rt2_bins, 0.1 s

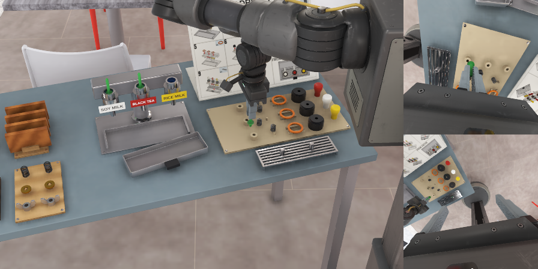R 457 -8 447, 0 0 -100, 0 -100 0, 110. L 391 354 95, 1 0 -100, 97 26 1, 7. Base. Camera -840 465 1131, 74 2 -67, 0 -100 -3

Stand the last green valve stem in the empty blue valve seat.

0 128 128 128 128 128 128 0 132 141 140 128 128 128 255 128 128 128
